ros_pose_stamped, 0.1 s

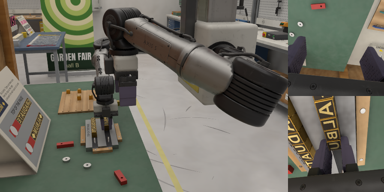R 411 -66 38, 0 0 -100, -100 -1 0, 19. L 380 331 310, 0 0 -100, 0 100 0, 94. Base. Camera 464 1016 551, -18 -92 -34, -98 19 0
right_pose: {position: {x: 0.4107, y: -0.0661, z: 0.0378}, orientation: {x: 0.709, y: -0.705, z: 0.001, w: 0.002}}
right_gripper: {position: 0.0192}
left_pose: {position: {x: 0.3798, y: 0.3309, z: 0.3102}, orientation: {x: 0.000, y: -1.000, z: 0.000, w: 0.000}}
left_gripper: {position: 0.0940}
base: {forward: 0.0000, left: 0.0000, turn_left: 0.000}

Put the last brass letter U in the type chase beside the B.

right_pose: {position: {x: 0.4109, y: -0.0676, z: 0.0376}, orientation: {x: 0.709, y: -0.705, z: 0.001, w: 0.002}}
right_gripper: {position: 0.0331}
left_pose: {position: {x: 0.3801, y: 0.3304, z: 0.3102}, orientation: {x: 0.000, y: -1.000, z: 0.000, w: 0.000}}
